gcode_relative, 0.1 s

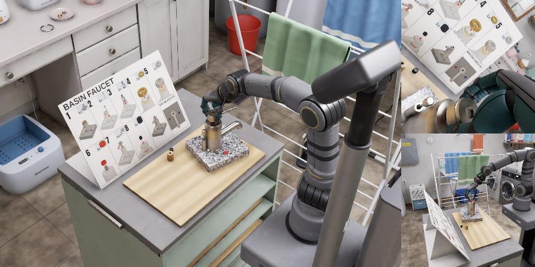R 489 -58 177, 0 -7 -100, 99 -11 1, 31, tips 13 15 104, 20 58 104, 5 59 104. Base. Camera -319 912 1212, 50 -56 -66, -75 -66 0

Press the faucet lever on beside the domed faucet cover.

G91 G1 X0.0 Y0.0 Z0.0 A0.0 B0.0 C0.0 S16.2
M100 (thumb) -1.1 -8.9 4.9
M100 (index) 0.7 3.6 1.6
M100 (middle) 0.4 3.8 1.9
